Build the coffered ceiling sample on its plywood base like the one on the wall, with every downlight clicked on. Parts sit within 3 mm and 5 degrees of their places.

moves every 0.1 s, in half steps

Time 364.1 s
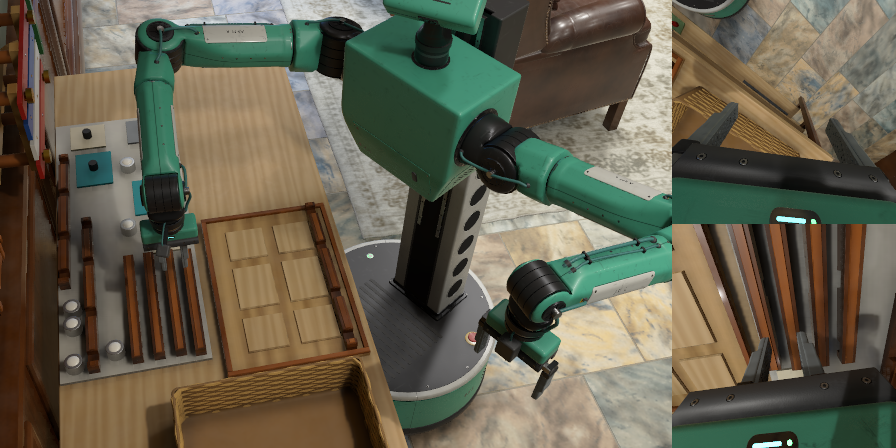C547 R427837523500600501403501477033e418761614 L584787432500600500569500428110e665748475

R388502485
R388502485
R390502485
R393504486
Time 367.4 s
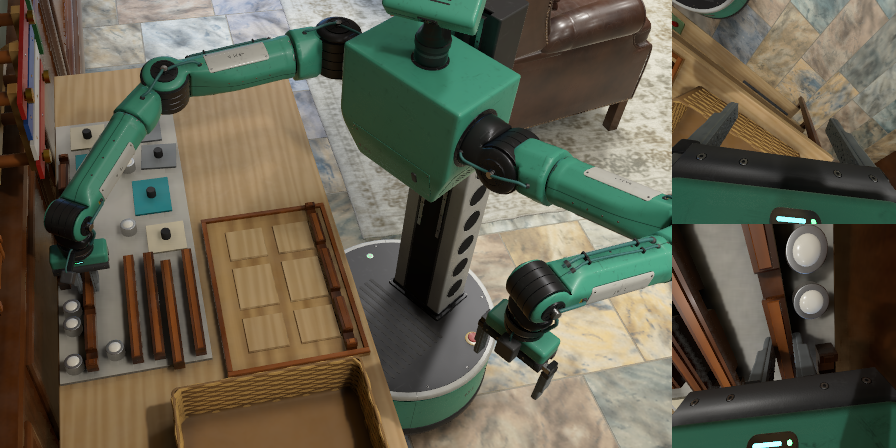C547 R384848516500600501402500478022e422774599 L584787431500600500569500428110e665748475

R523448505
R546452506e494466521
R573464504e494466521
R592476506
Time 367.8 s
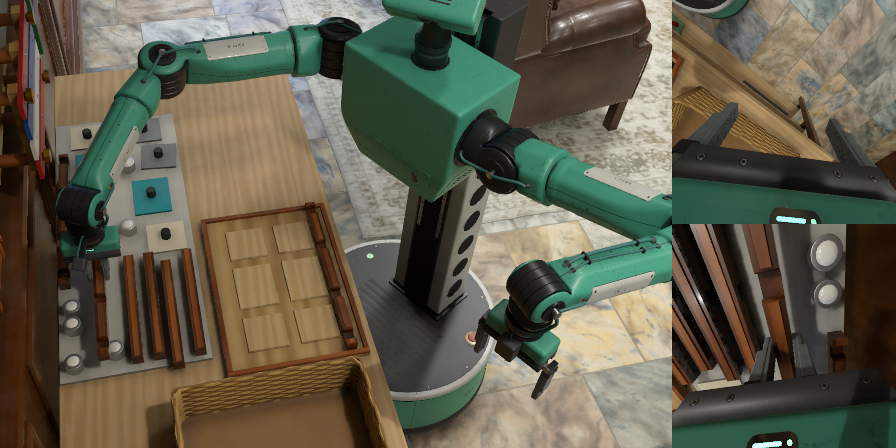C547 R393839517500600501402500478022e420767604 L584787432500600500569500428110e665748475

R604486505
R607490506
R607492506
R607492508
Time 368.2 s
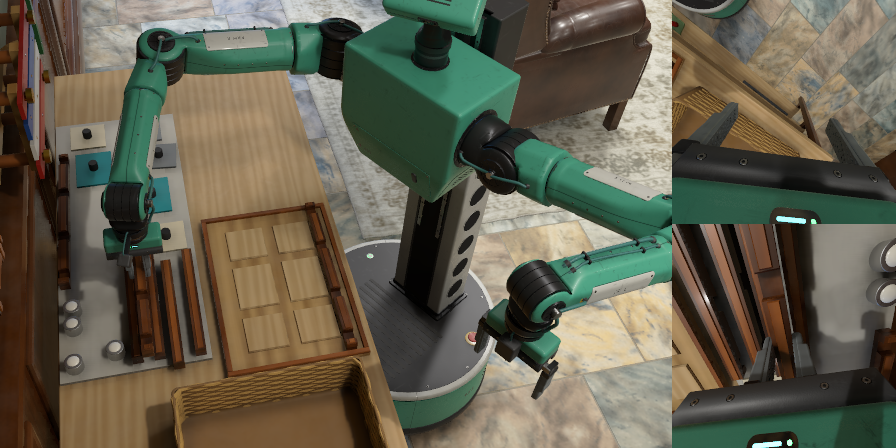C547 R415837518499600501402500478022e419763609 L584787432500600500569500428110e665748475

R607492506
R607492506
R607494506
R607496506e508486479
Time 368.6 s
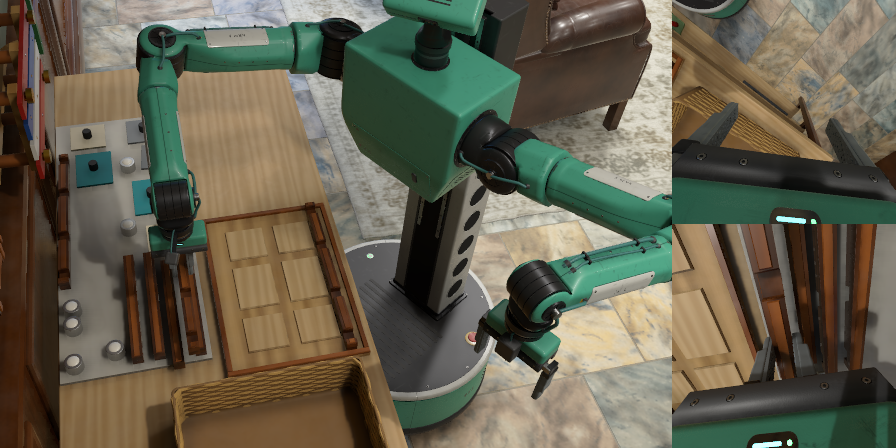C547 R437836519500600501402500478022e420761608 L584787432500600500569500428110e665748475

R604502505e510490472
R590512505e510496472
R571524505
R543530503
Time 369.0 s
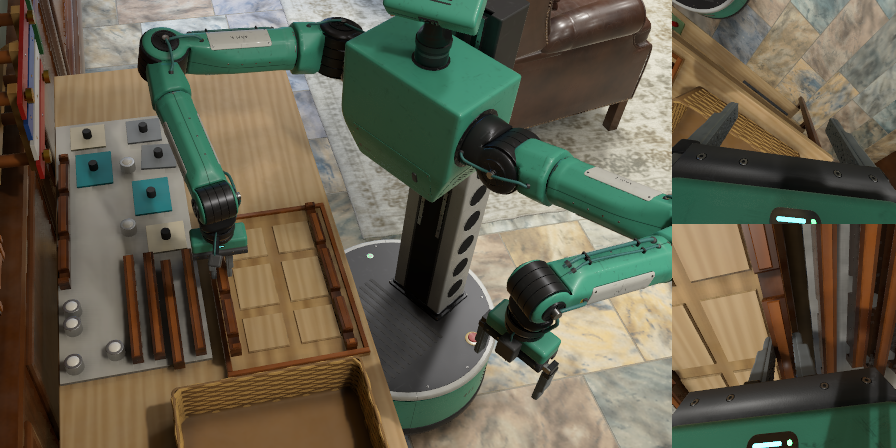C547 R456838519500600501402500478022e422759602 L584787431500600500569500428110e665748475

R520530504
R506518505
hold
R501498502
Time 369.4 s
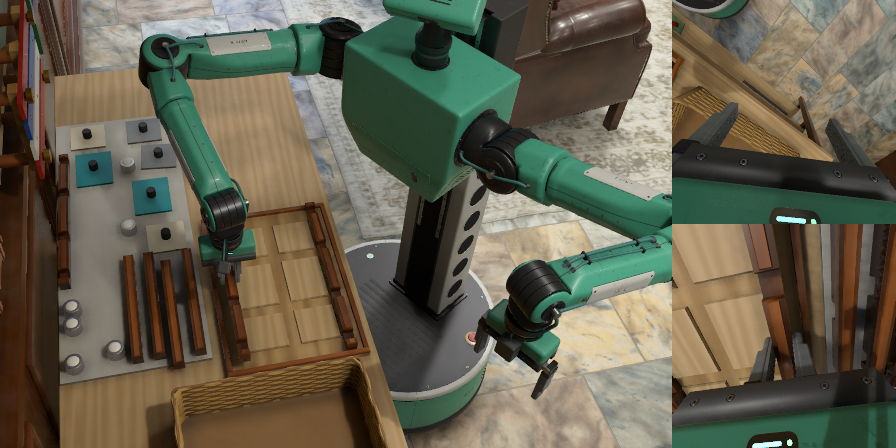C547 R459843520500600501402500478022e422762601 L584787432500600500569500428110e665748475

hold
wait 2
R500500500
R500504500498500501500
R500516500
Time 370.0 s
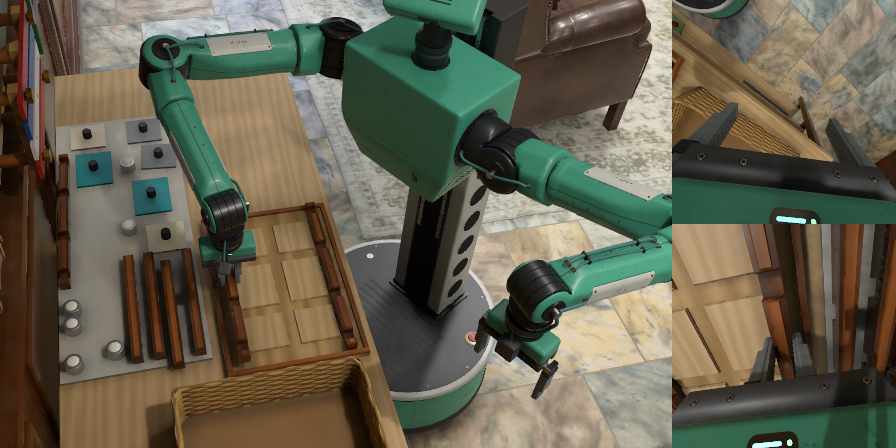C547 R459844519500600501402500478022e422762600 L584787432500600500569500428110e665748475

R499526503
R499524503
R501518502
R501512502
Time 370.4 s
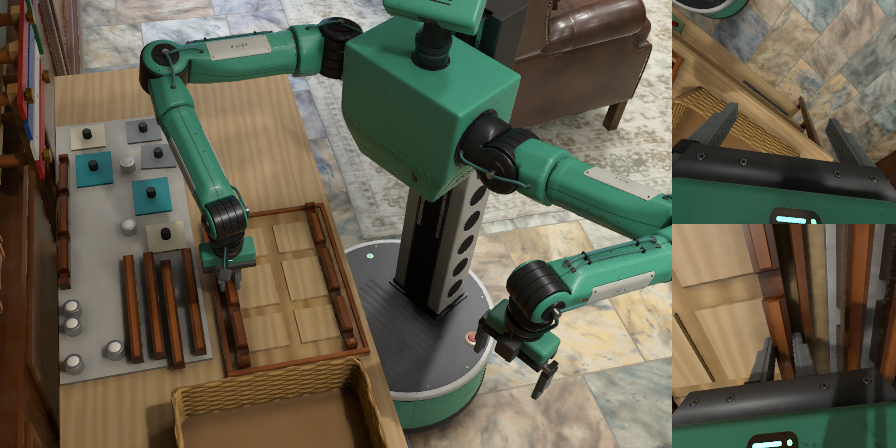C547 R459849519500600500402500478022e422765600 L584787432500600500569500428110e665748475

R501510502
hold
hold
hold
R501504502499500498511
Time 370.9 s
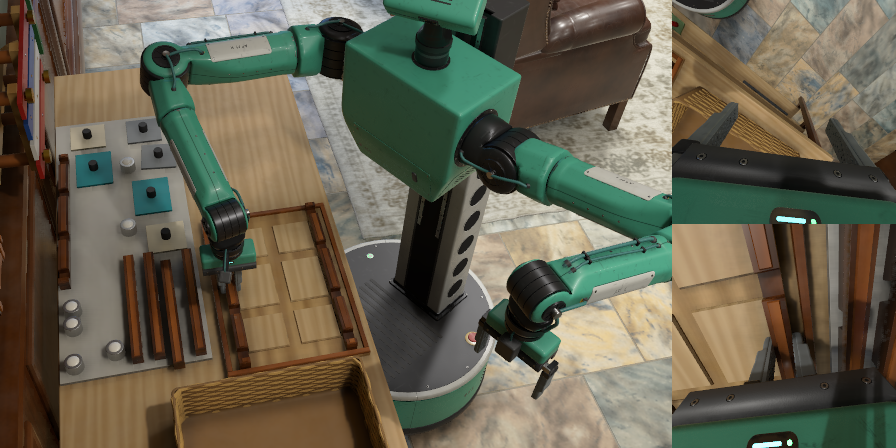C547 R459850519500600501402500478022e422765599 L584787432500600500569500428110e665748475

hold
R501504502498500501500
hold
R499490503
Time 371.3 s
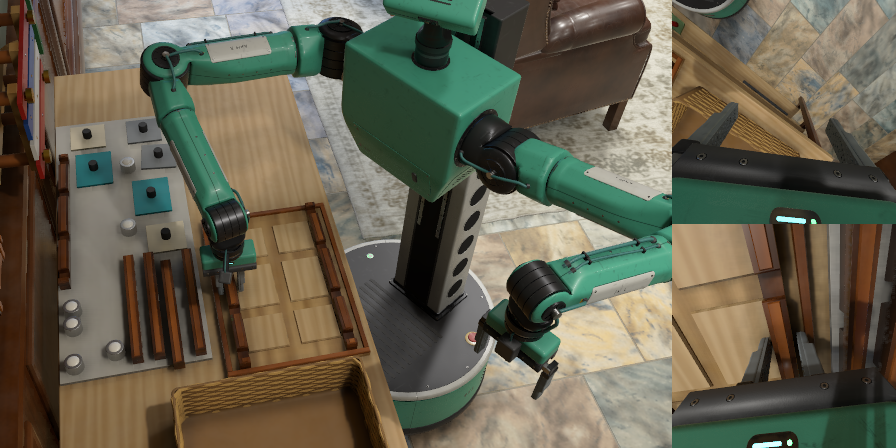C547 R459850519500600500403500478032e422766599 L584787432500600500569500428110e665748475

R499472503
R499452504500500500504
R495438506
R480440515
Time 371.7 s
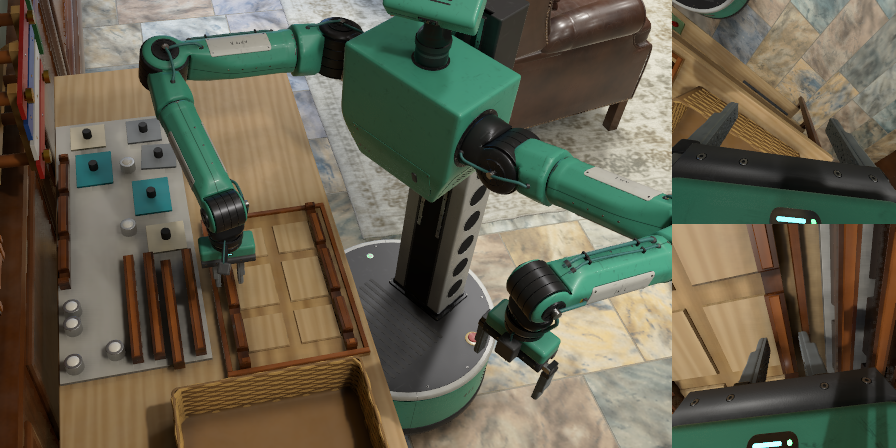C547 R458842519500600500402500478037e422762601 L584787432500600500569500428110e665748475

R453454525
R429470540499500503500e485482557
R408486548499500504500
R397496554499500504500
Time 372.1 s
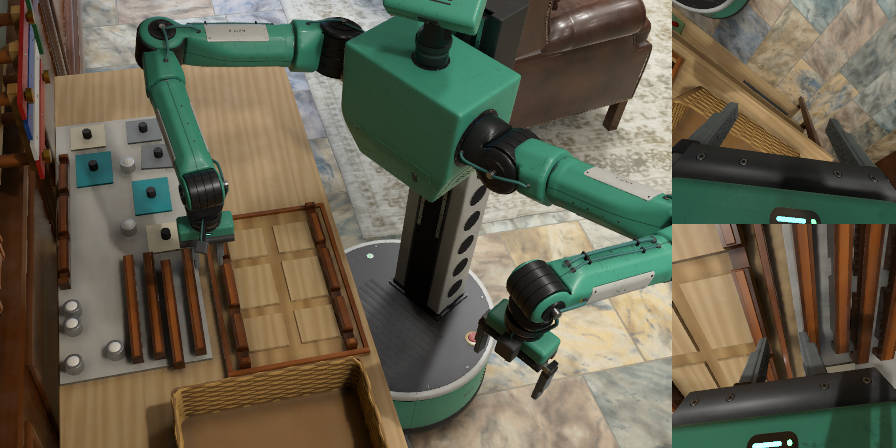C547 R445835526498600500403498478037e418758613 L584787432500600500569500428110e665748475

R394502557499502504500
R394504557499502504500
R394504557499500504500e492504561
R394502557499500504500
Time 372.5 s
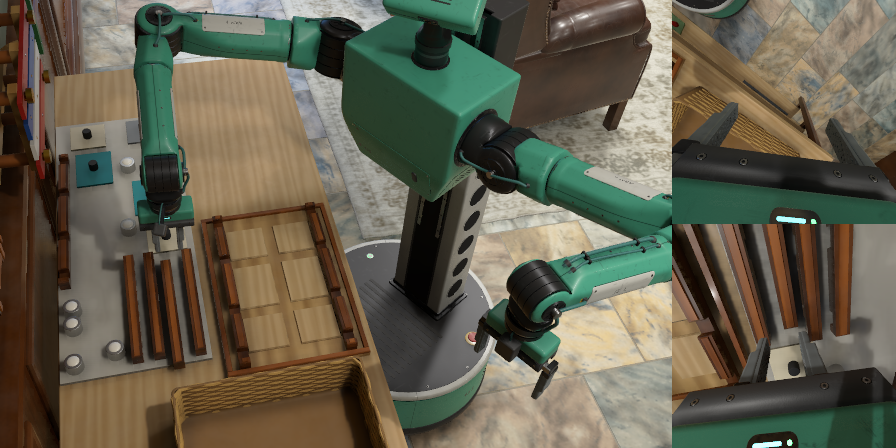C547 R422836537496600499402496478037e416760628 L584787432500600500569500428110e665748475

R396500554500500506500
R396502554500500506500
R394504555499500504500
R394504557499500504500
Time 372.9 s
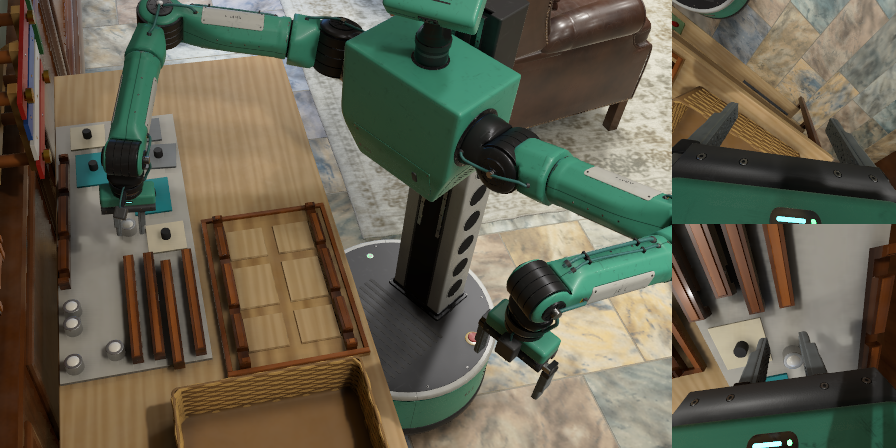C547 R400837548492600499403492478037e415762639 L584787432500600500569500428110e665748475

R396504556499500504500e501504529
R396502556499502504500
R396500554497502505500
R397504554500500506500
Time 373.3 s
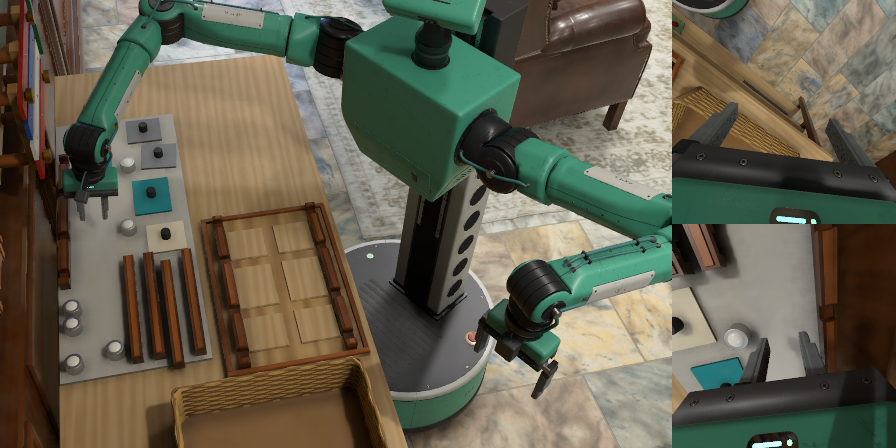C547 R378838559490599498403490479037e415763646 L584787432500600500569500428110e665748475

R403508550500500506500
R421512542
R446516530499500503500
R471512515499500503500
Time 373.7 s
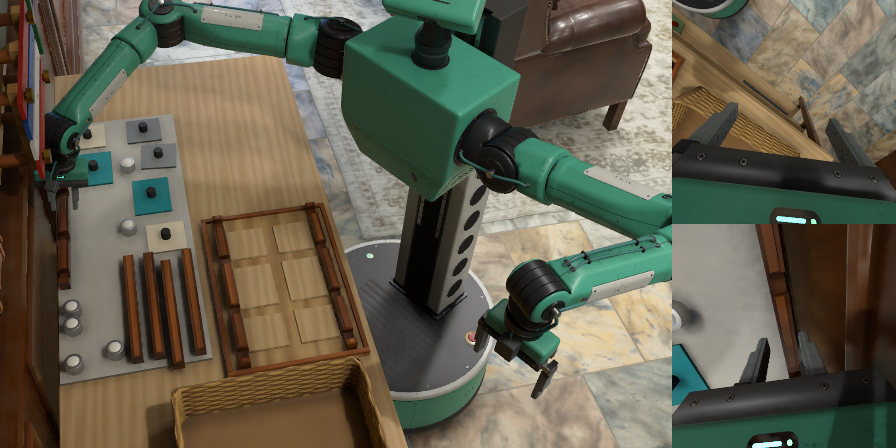C547 R361841568488599498403487479037e415766647 L584787432500600500569500428110e665748475

R489504506
R499500503
hold
hold
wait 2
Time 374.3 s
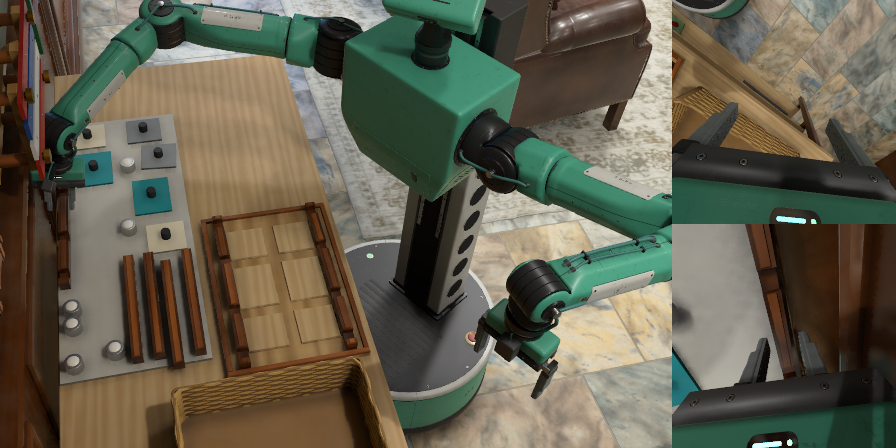C547 R359841568487599498403486479037e415767647 L584787432500600500569500428110e665748475

R504498499
hold
hold
hold
R501508502
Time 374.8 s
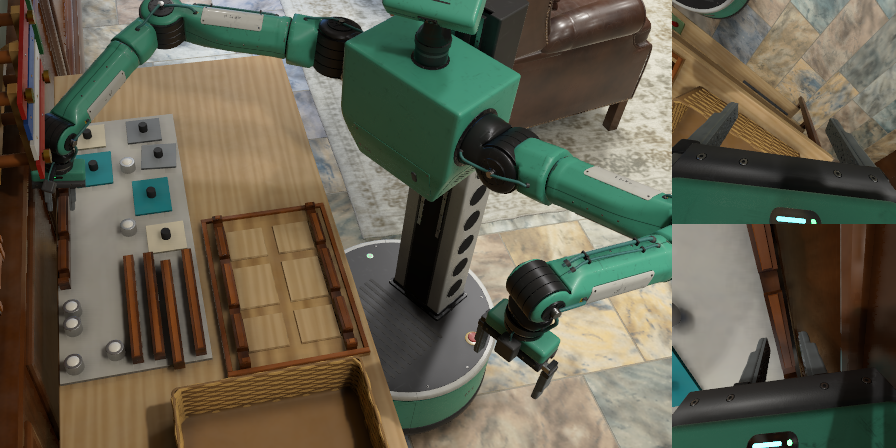C547 R359841568487599498403486479037e415767647 L584787432500600500569500428110e665748475

R501520502
R501528504
R499528503
R501526502
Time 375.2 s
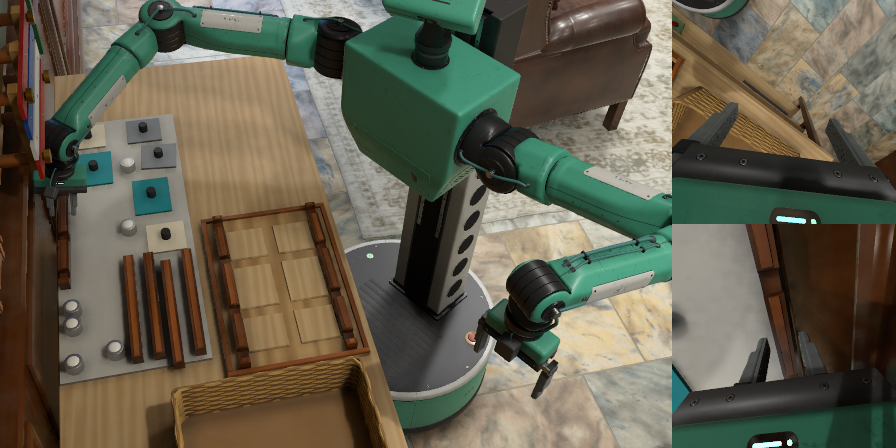C547 R359847568487599498403486479037e415769646 L584787432500600500569500428110e665748475

R503522501
R503514501
R501506502
R501502502
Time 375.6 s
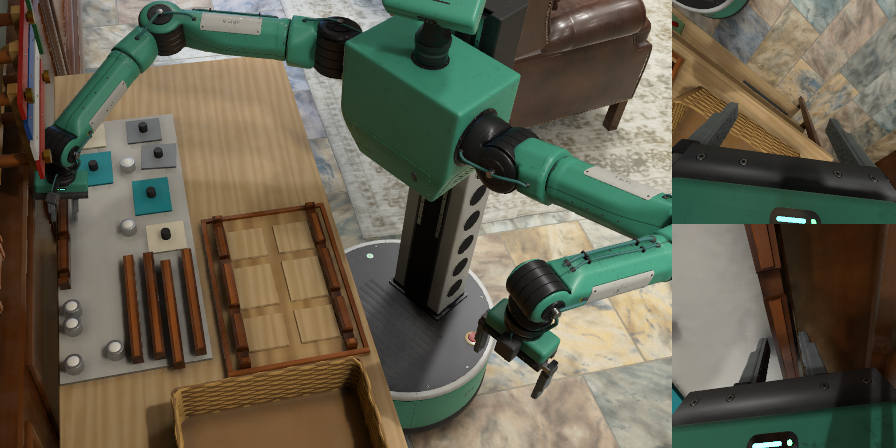C547 R359850568487599498403486479037e414771646 L584787432500600500569500428110e665748475

hold
R501498502500500500464
hold
hold
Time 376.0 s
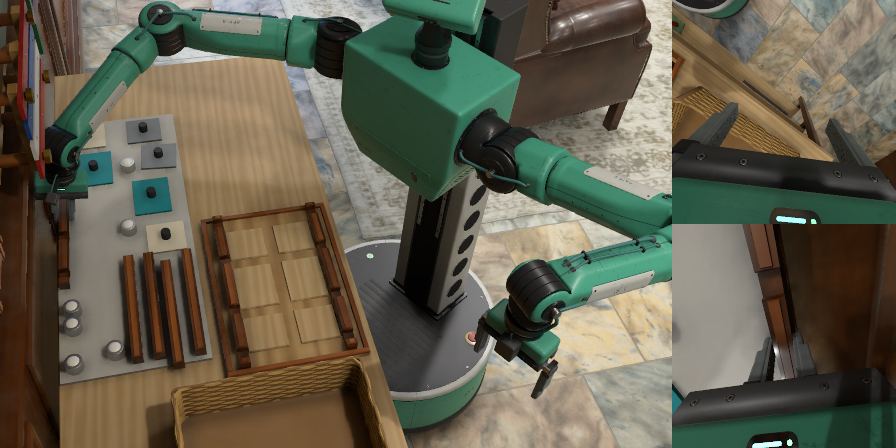C547 R359850568487599498403487479021e414771646 L584787432500600500569500428110e665748475

hold
R501490502e501490496
R501472502
R508454498
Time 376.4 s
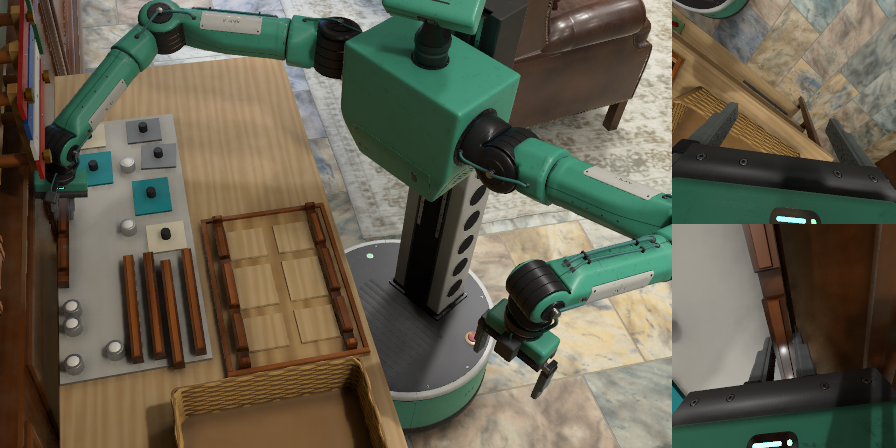C547 R359848568487599498403486479022e415769646 L584787432500600500569500428110e665748475

R523446495
R546450487
R576462476499498498500
R598476467501498496500
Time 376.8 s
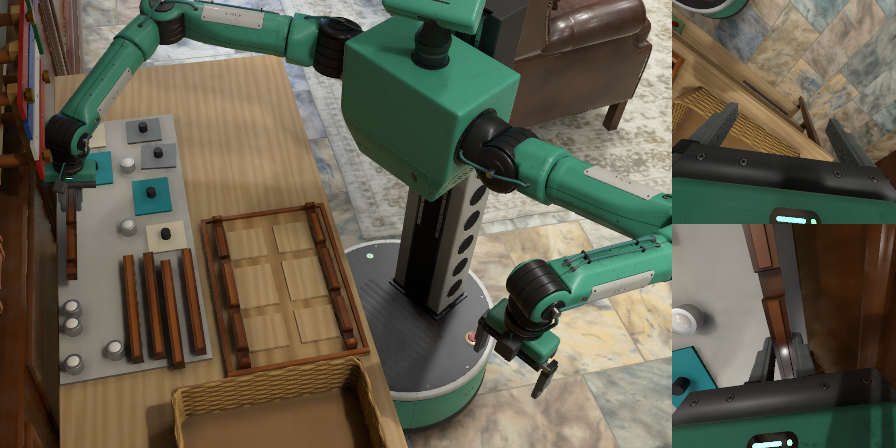C547 R368839565487599497403486479022e415765649 L584787432500600500569500428110e665748475

R610488463
R612492462501500496500e500486487
R614494464501500496500e500484479
R612494464501500496500
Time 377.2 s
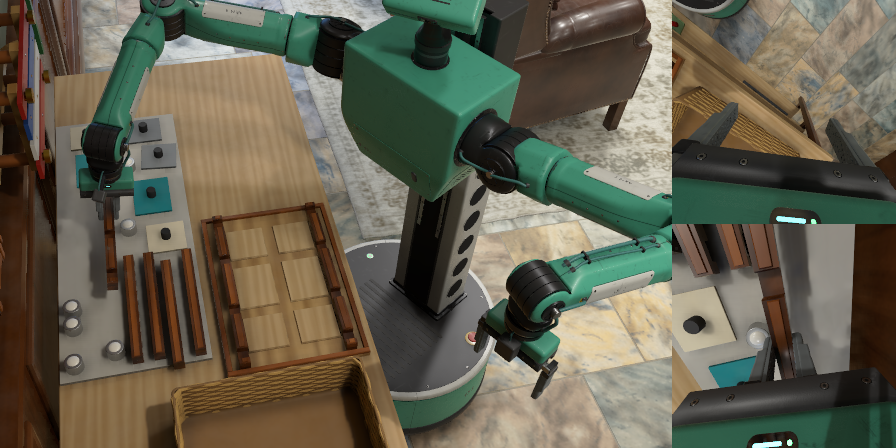C547 R391837557489599498403489479022e415762647 L584787432500600500569500428110e665748475

R612496462501500496500
R614496462501500496500
R612496462501498496500
R612494464501498496500e499488452
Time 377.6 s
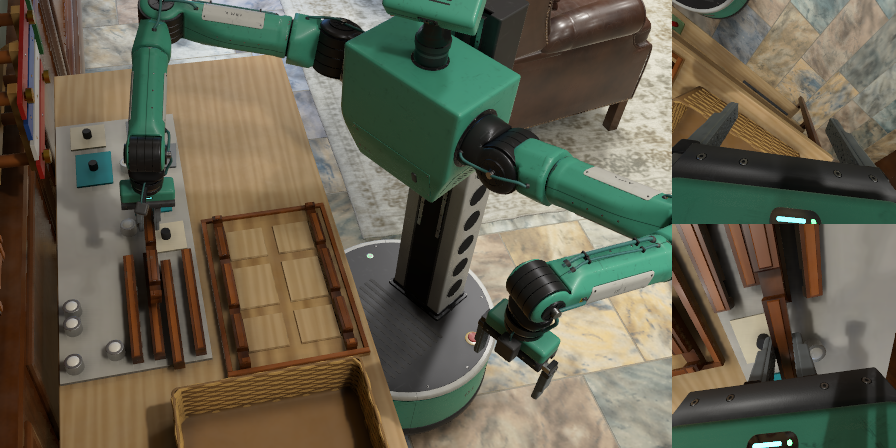C547 R415837549492600499403492478022e415760641 L584787432500600500569500428110e665748475

R614494464501500496500e501488443
R612494462501500496500e501492439
R612496462e504494434
R612494462501498496500e508492426
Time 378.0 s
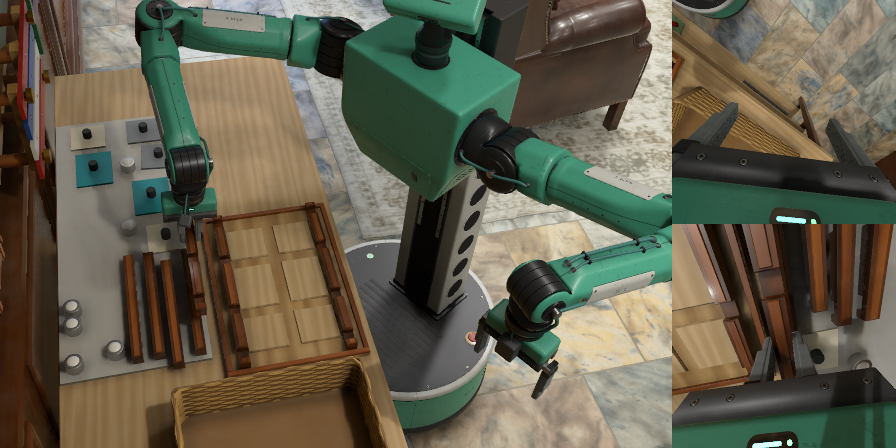C547 R439836541494600500403494478022e416758628 L584787432500600500569500428110e665748475

R612494464500498494500e510492427
R612494464
R612494464499500496500
R611496465501500496500
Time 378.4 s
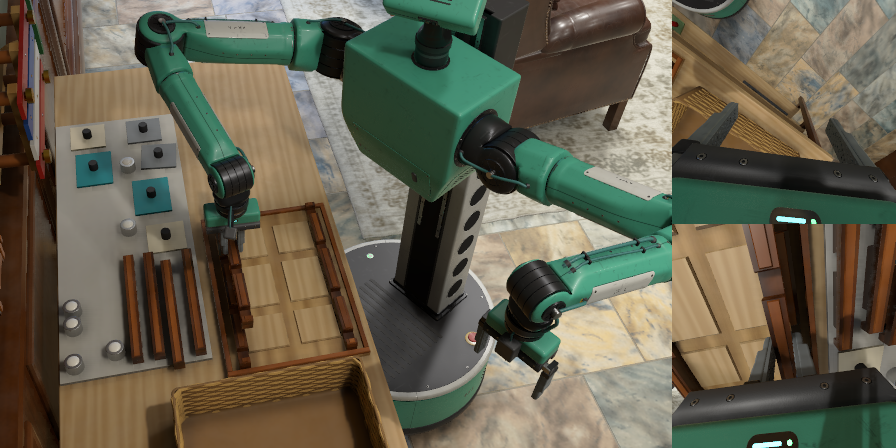C547 R462835533497600500403497477022e419757612 L584787432500600500569500428110e665748475

R610502463501500496500
R598512467
R578526475499500496500e525514433
R552536486
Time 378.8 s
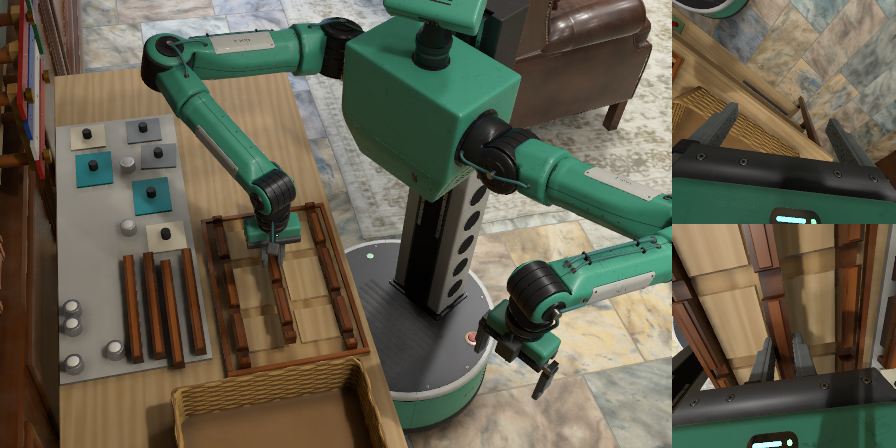C547 R483838526499600500403499478022e425758595 L584787431500600500569500428110e665748475

R522538495
R506530500
R499514503
hold
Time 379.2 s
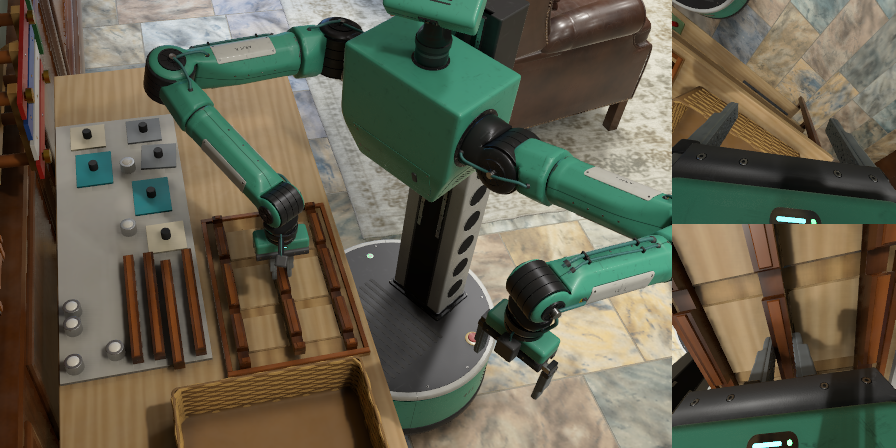C547 R486844526500600500403500478022e426762591 L584787432500600500569500428110e665748475

hold
hold
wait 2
R499496504
hold
